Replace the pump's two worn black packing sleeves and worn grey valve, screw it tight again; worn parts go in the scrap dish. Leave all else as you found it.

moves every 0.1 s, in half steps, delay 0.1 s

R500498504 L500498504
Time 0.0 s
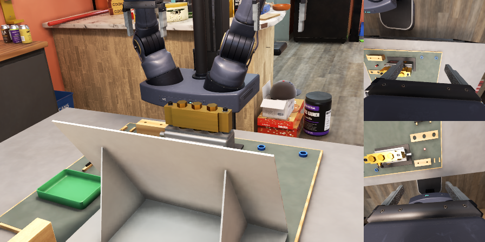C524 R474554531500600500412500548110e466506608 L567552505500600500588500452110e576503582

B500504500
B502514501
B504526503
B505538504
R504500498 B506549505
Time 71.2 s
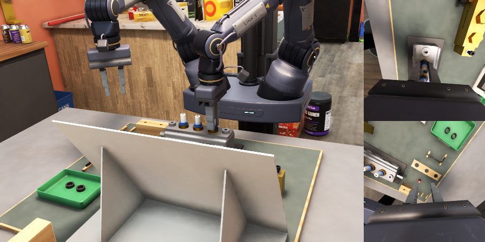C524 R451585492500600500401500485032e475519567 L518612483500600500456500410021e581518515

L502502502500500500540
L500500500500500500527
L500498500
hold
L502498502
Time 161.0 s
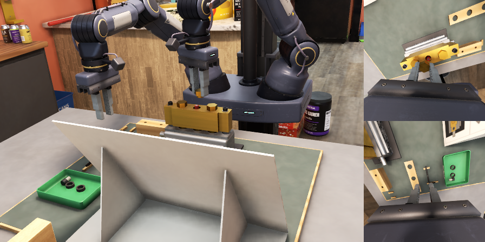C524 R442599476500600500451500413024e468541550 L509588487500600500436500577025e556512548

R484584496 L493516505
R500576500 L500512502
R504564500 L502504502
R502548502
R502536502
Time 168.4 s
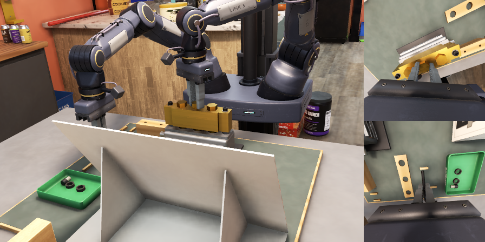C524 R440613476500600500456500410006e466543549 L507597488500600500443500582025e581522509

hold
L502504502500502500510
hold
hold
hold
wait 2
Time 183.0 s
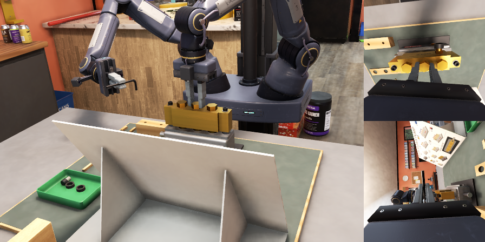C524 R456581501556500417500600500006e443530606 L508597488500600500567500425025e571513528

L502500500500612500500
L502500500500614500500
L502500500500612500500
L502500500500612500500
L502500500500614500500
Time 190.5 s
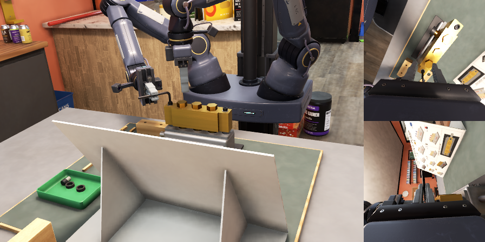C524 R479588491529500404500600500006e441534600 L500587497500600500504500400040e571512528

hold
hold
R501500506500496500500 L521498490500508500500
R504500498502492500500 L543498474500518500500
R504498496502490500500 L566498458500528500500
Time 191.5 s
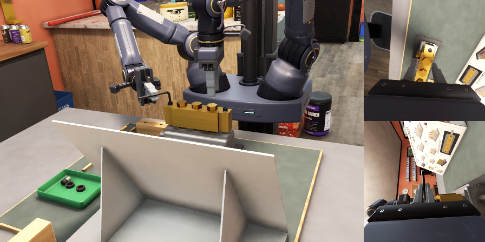C524 R479588491535500406500600500006e441535601 L521587483500600500470500405040e587510523

R502484500 L551498467500524500500
R506480501498502500500 L543498474498518500500
R526468499498512500500 L532500481498514500500
R552460499500522500500 L523500488500510500500
R567466496500530500500e557446455 L515498493
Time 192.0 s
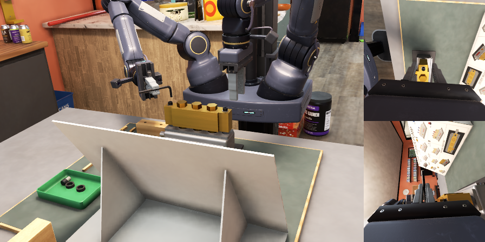C524 R481583490532499405501600499006e443531601 L535587474500600500451500413040e595510522

R571478495500534500500e561454432
R561494496502530500500e569458426
R534500497502520500500e580454441
R512496499e557468471
Re521488492
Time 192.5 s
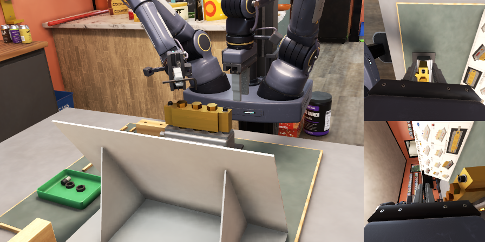C524 R497578488507500400500600500006e464516585 L536587473500600500449500414040e595510522

R500498502500500500500
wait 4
R500500502
L500498502
hold
R500498502
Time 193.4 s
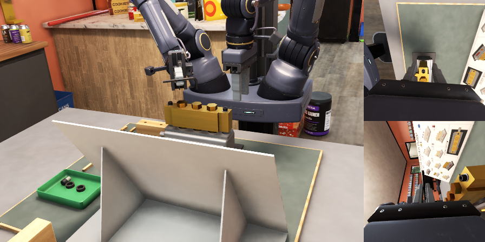C524 R497578488507500400500600500006e464516585 L536587473500600500449500414040e595510522

hold
hold
R508498499506490499500 L502498502
R516498498514480497500
R520496498520478500500
R520498498526480504500
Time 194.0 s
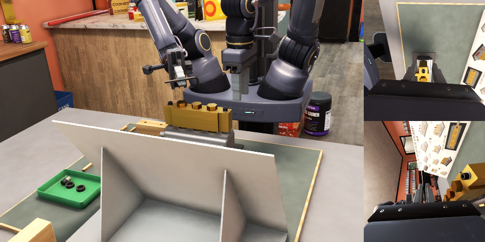C524 R499578488516507402501600507006e464514588 L536586473500600500449500414040e595510522

R518500496529482511500
R518502498531484515500
R518504498534488519500
R516504498538492522500
R516504498540494526500
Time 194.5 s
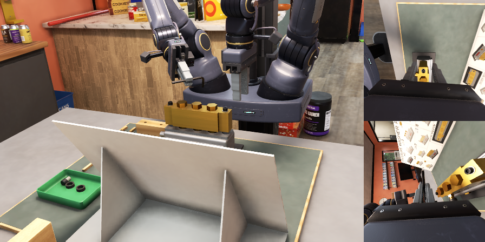C524 R504578486526538411485592535006e469509597 L536586473500600500449500414040e595510522

R516506500540496526500e525490490
R514508499541502528500e520496478
R508508499540508528500e523498466
R510506497526518527500e544488464 Le494498503
R511504495508526525500
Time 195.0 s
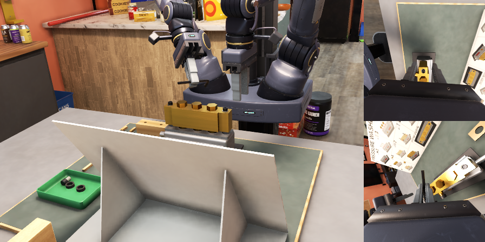C524 R507581485508573433467566568006e479506592 L536586473500600500449500414040e595510522

R507500493488528521500
R505498490474526518500
R505498490469524513500
R507498491463522507500
R509498491462518500500e517506467
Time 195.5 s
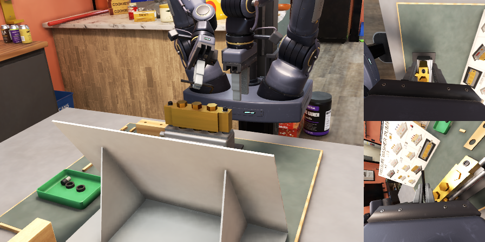C524 R509581482482559422471573562006e492502589 L536586473500600500449500414040e595510522

R513496491456514496500e504514458
R513494489449510489500
R517494490446504481500
R519496492448498475500
R515496493454496473500
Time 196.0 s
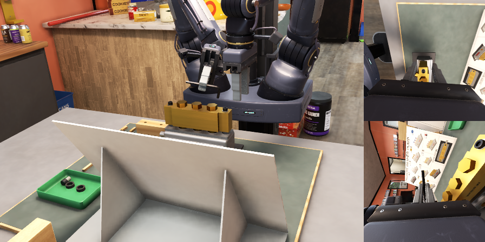C524 R513580479478519404487597522006e494508573 L536586473500600500449500414040e595510522

R515498493456494474500
R510508497470496481500
R504524500487498493500
R500528502
R500524502
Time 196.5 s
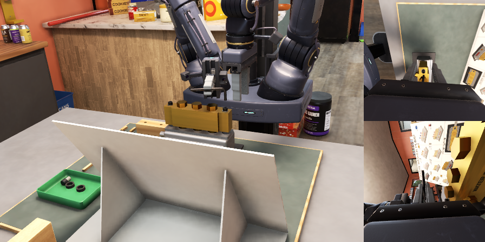C524 R515584478483500402500600500006e494516560 L536586473500600500449500414040e595510522

R500514502
hold
hold
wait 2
R498504504
R496506504
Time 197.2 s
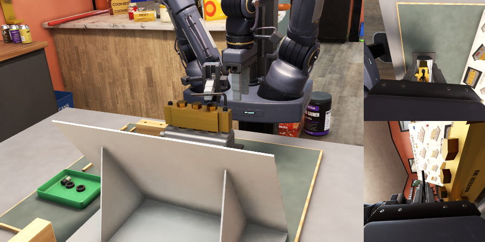C524 R515586478482500402500600500006e494518558 L536586473500600500449500414040e595510522

R498506504
hold
R500502502
R500502502
R500502502
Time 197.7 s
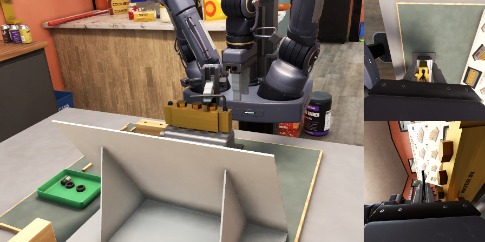C524 R514587478482500402500600500006e494519557 L536586473500600500449500414040e595510522

R502504502
R502506502
hold
R502506502
hold
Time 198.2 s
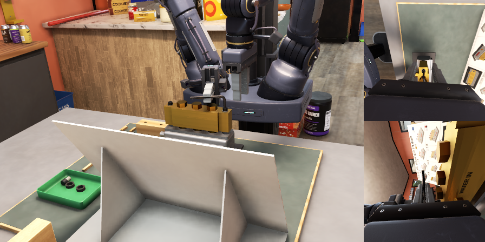C524 R514588478482499402501600499006e494519556 L536586473500600500449500414040e595510522

hold
R502504502
R502502502
R500500502
R500500500
R502500500500496500500
R502502500500494500500
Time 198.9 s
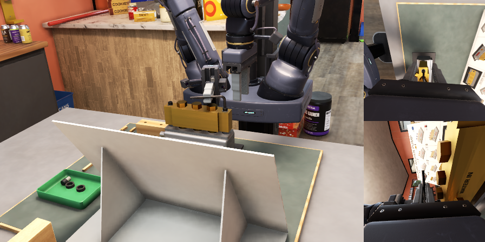C524 R514588478483499401500600499006e494519556 L536586473500600500449500414040e595510522

R502500504500502500500
R501500508502510502500
R502500504502502502500
R500500500500492500500
R498500502500498500500
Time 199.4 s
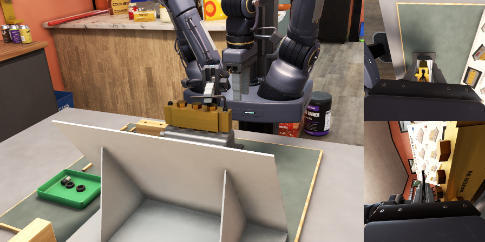C524 R514588478483500401500600500006e494519556 L536586473500600500449500414040e595510522

R498500504500510500500
R498498502500506502500
R498498498500498502500
R498500500
R498500502498500500500
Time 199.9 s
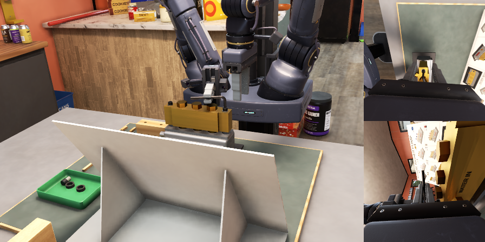C524 R514588478482500402500600500006e494519556 L536586473500600500449500414040e595510522

R500502502
R500502502500500500500
hold
hold
R500498504500506500500
R499498506500512500500
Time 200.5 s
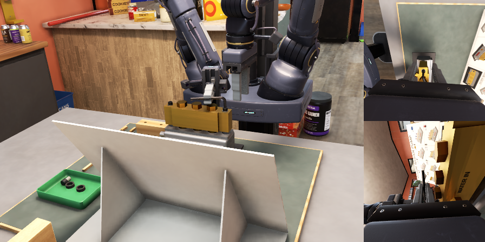C524 R514589478482500402500600500006e494520556 L536586473500600500449500414040e595510522

R499498508500516500500
R499498510500518500500
R501498512498518500500
R500500516498518500500
R502500518500518500500
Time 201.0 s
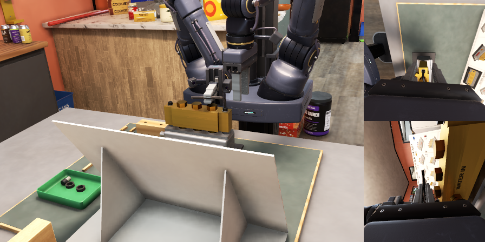C524 R514589479469500405500600500006e499520554 L536587473500600500449500414040e595510522

R504500518500518500500
R504500518500516500500
R504500518500512500500
R504500517500508500500
hold
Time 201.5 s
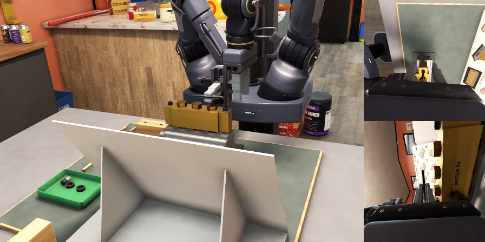C524 R515589481455499411500600499006e504522551 L536587473500600500449500414040e595510522

hold
R501500506500496498500 L519482508500488500500
R498500500500492498500 L539468512500474500500
R498500498500490500500 L553458513498464500500
R498498498500490500500 L555458511500462498500
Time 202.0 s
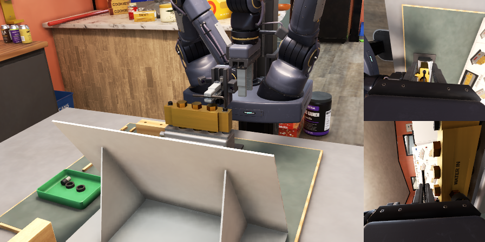C524 R515589481455500410500600500006e504522551 L541583474500600500458500409040e598508525

R498496498 L551460511500466500500
R498494500 L541468510500470500500
R500488502 L533474509500478500500
R500488502500500500500 L522482506500486498500
R500484502 L510490505500492498500
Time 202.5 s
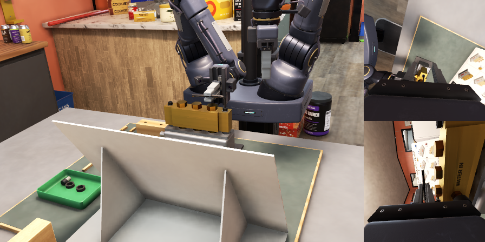C524 R515587481459500409500600500006e502520553 L554573476500600500487500401040e608504534

R496478504500498500500
R479460508500488500500 L500498502
R458446516498474500500
R438454522498464500500
R427472525500458500500
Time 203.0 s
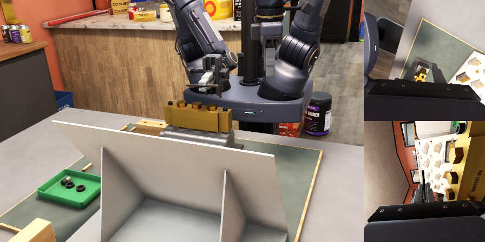C524 R510579482469500405500600499006e494514563 L555573476500600500490500401040e608504534

R425482525500454500500
R432490518500456500500
R435496512500458500500
R435498510500458502500
R435502506500458504500e457516526
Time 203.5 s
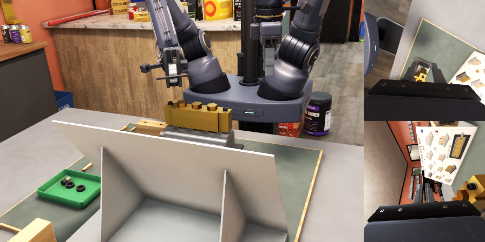C524 R489575487511499401501600499006e470511589 L554573477500600500490500401040e608504533

R434508500501458506500e466520503
R436510496503458508500e474522477
R434516496506456521500e481524464
R434524492510454547500e488524461
R439530488511456569500
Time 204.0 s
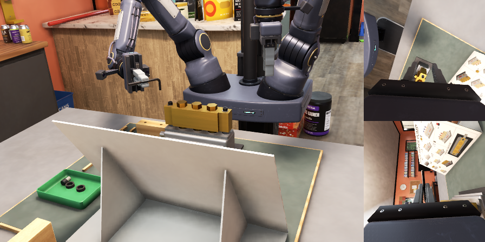C524 R472577486545505411491600501006e464515586 L554573477500600500490500401040e608504534

R453530485512462582500
R465528485508466583500e528498460
R469526485506462583500
R469530485508456581500 L502500502
R465538487509450577500
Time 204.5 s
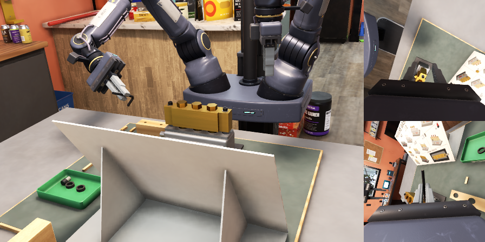C524 R458586482554556437423563491006e469518573 L554573477500600500490500401040e608504534

R465548487511446573500
R461556486512442567500e525542424
R461564486514438564500e539554409
R461570486518436560500e550568402
R465574489521434554500e551580404
